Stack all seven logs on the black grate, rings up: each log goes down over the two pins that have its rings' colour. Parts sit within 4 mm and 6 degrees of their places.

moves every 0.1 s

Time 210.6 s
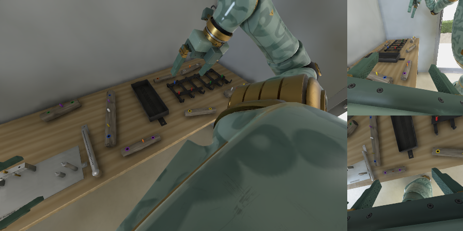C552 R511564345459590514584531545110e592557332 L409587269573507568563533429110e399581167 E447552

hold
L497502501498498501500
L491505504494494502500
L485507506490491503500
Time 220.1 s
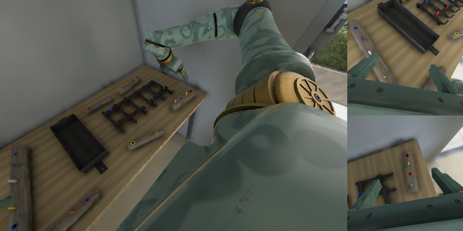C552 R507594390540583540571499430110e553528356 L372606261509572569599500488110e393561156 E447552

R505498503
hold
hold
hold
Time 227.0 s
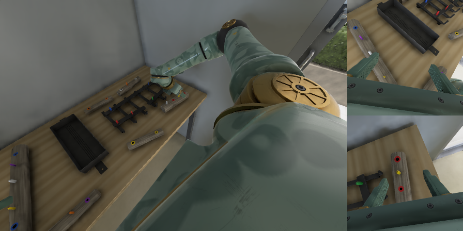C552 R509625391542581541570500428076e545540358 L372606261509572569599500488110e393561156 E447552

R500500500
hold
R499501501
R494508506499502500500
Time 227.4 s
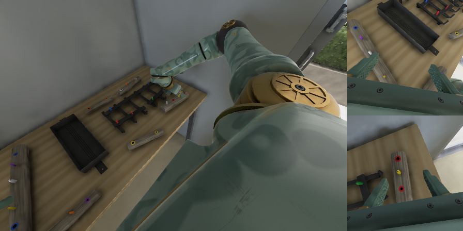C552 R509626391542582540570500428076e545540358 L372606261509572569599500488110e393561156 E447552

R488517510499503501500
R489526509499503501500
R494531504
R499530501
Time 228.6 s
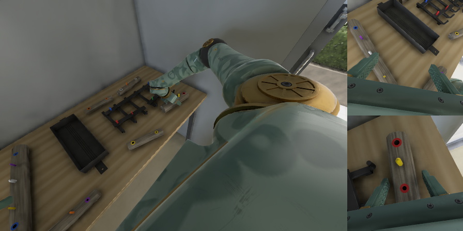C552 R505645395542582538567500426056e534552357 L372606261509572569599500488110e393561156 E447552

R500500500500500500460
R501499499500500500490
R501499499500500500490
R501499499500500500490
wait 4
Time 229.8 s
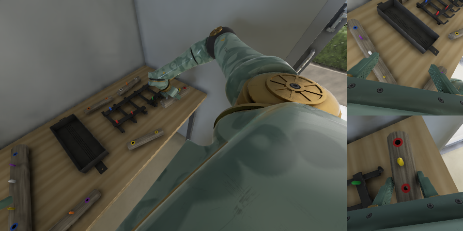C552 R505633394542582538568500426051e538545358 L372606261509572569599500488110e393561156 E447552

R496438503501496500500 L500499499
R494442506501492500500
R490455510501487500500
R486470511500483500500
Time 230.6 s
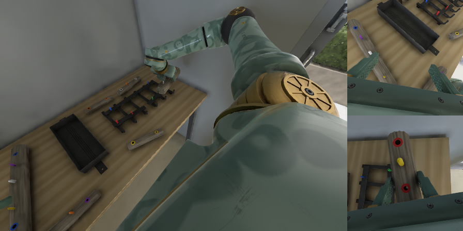C552 R495609401522582553592500461051e546533357 L372605261509572569599500488110e393561156 E447552

R480497506501481500500
R480497505501481500500e500499500
R480497502501480500500e499497500
R480497501500480501500
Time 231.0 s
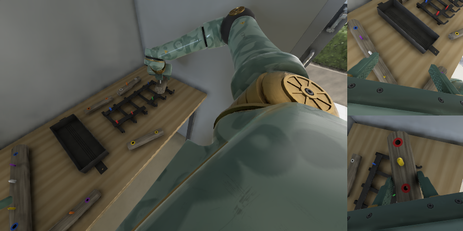C552 R486609404507582557599500489051e546533357 L372606261509572569599500488110e393561156 E447552

R480497499500480501500
R480497498501481500500
R479497496501481500500
R479498495500481500500
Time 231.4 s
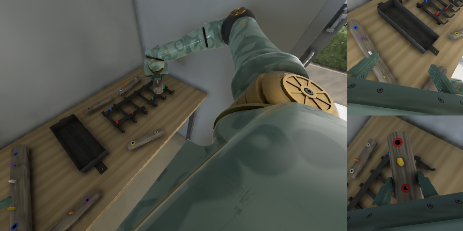C552 R477609403490582556599500517051e547534357 L372606261509572569599500488110e393561156 E447552

R480497494500480500500
R482497492501480500500
R482497490501481501500
R482498489500481501500
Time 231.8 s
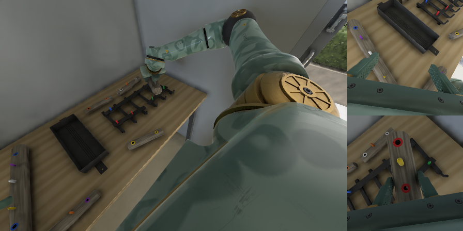C552 R469609400475582552590500544051e547535357 L372606261509572569599500488110e393561156 E447552

R482497488500481500500
R485497488501482500500e500498500
R491497491501488500500e499497500
R497497496
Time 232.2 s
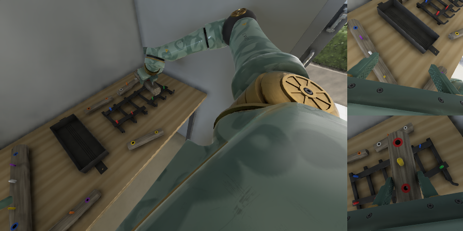C552 R464609396465582545579500562051e548534357 L372606261509572569599500488110e393561156 E447552

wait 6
R501497499
hold
hold
hold
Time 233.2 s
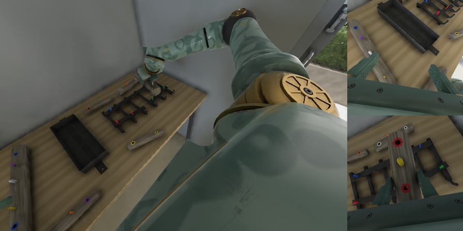C552 R464609396465582545579500562051e548534357 L372606261509572569599500488110e393561156 E447552

R495498493500492501500
R489498487500484501500
R486497483501480500500
R487497482501481500500
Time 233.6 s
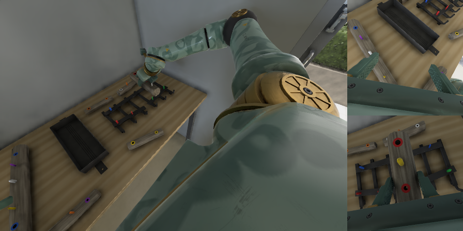C552 R460609392457582538566500575051e548535357 L372606261509572569599500488110e393561156 E447552

R488497481500481500500
R490498480500480500500
R491497480500480501500
R493497479500481501500
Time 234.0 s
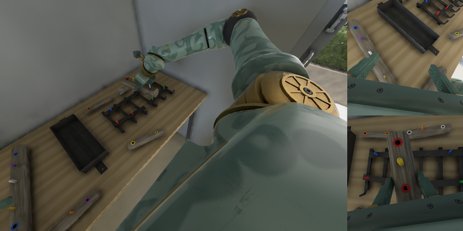C552 R455609385448582524542500591051e548535357 L372606261509572569599500488110e393561156 E447552

R495497479501481500500
R496497478501480500500
R497498477500480500500
R498498477500481501500
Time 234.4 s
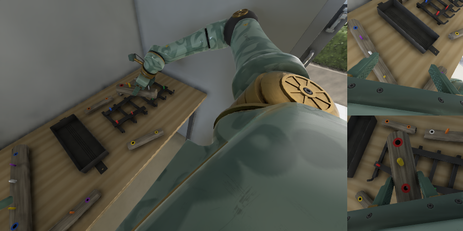C552 R453609377444582511519500598051e549535357 L372606261509572569599500488110e393561156 E447552

R500498477500481501500
R502497478500480500500
R504498477500480500500
R504498477500480500500
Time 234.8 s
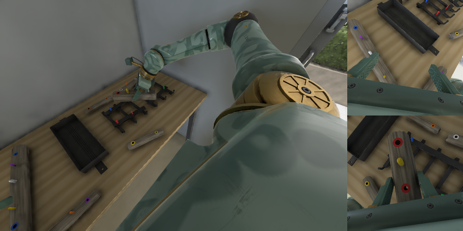C552 R453609367443582493487500599051e549536357 L372606261509572569599500488110e393561156 E447552

R506498478500480500500
R507497479500480501500
R510498479500481501500
R511498479500481500500
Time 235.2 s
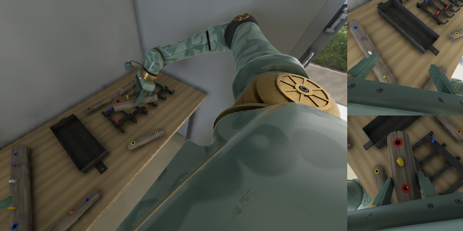C552 R455609358447582477460500592051e550537357 L372606261509572569599500488110e393561156 E447552

R512498480500481500500
R512498482500481500500
R511498485500484500500
R509498489500488500500
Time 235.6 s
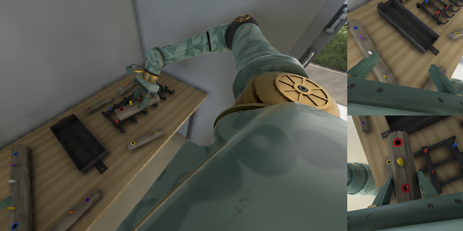C552 R460609350455582464438500578051e550538357 L372606261509572569599500488110e393561156 E447552

R505498494
R502498498500498501500
hold
R501498499500500500500
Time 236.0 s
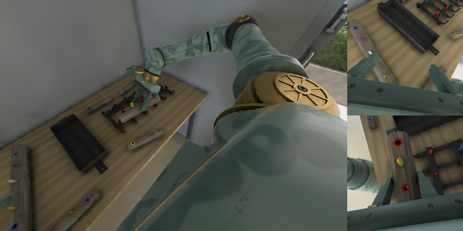C552 R461609349457582461433500574051e551538357 L372606261509572569599500488110e393561156 E447552

hold
hold
R487498508
R472499517
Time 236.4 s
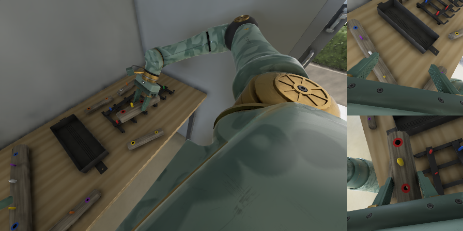C552 R459609350457582462433500575051e548538357 L372606261509572569599500488110e393561156 E447552

R460502523500501500500
R456508525
R460520523500501500500
R469531519
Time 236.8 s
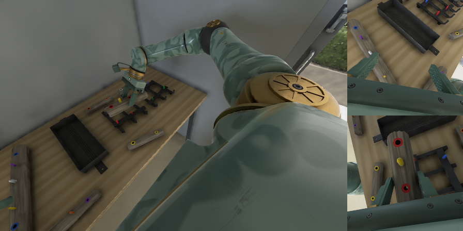C552 R443613360458582462434501575051e529542358 L372606261509572569599500488110e393561156 E447552

R482537511
R492536506501501500500
R498528502e488515496
R501519500e492510498
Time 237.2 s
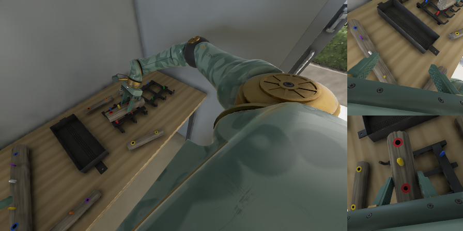C552 R437628363458583462434501575051e519551355 L372606261509572569599500488110e393561156 E447552

R501509500e496505499
Re499502500
R501498500
hold
hold
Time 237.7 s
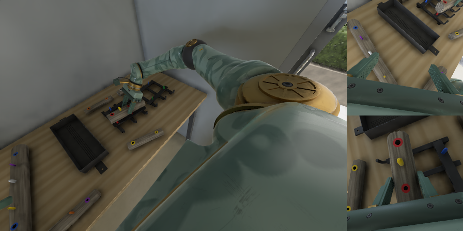C552 R438630363458583463434500575051e518552355 L372606261509572569599500488110e393561156 E447552

R501499501
R502501502
R501502501
R501503500
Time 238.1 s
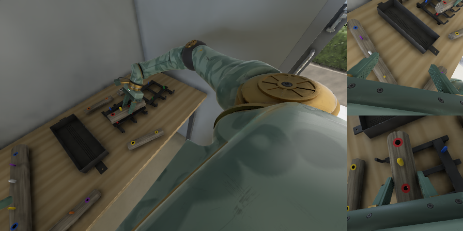C552 R438631364458583463434500575051e518553355 L372606261509572569599500488110e393561156 E447552

R501503499
R501503499
R500503500
R501504499
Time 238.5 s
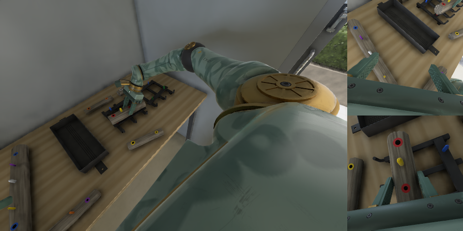C552 R438634364458583463434500575051e517554354 L372606261509572569599500488110e393561156 E447552

R501503500
R501503500
R501504500
R500504499
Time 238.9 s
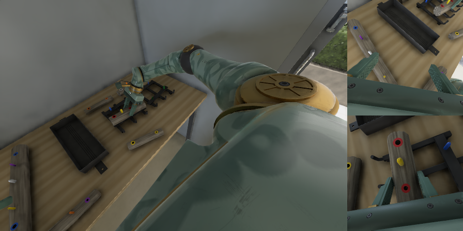C552 R438636364458583463434500575051e516556354 L372606261509572569599500488110e393561156 E447552

R500503499
R501503499
R501503500
R501504500
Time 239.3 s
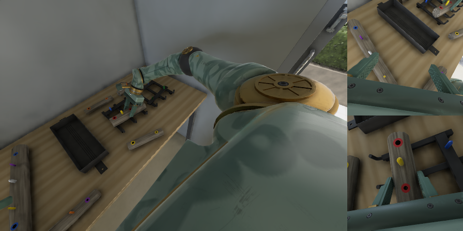C552 R438638364458583463434500575051e516557353 L372606261509572569599500488110e393561156 E447552

hold
R501498500
hold
hold
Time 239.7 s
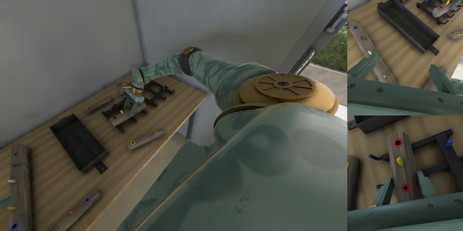C552 R438638364458583463434500575051e516557353 L372606261509572569599500488110e393561156 E447552

hold
hold
hold
R500500499500500500515
